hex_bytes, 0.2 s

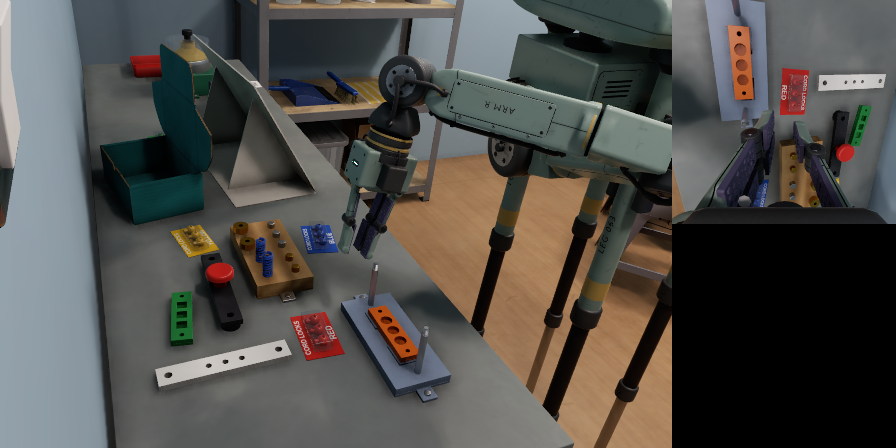R 63 461 724, -22 96 -17, -90 -26 -36, 22. Base. Camera 611, 4 51 86, 100 -7 0

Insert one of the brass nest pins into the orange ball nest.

6058FB7E9885793807D1B800800800
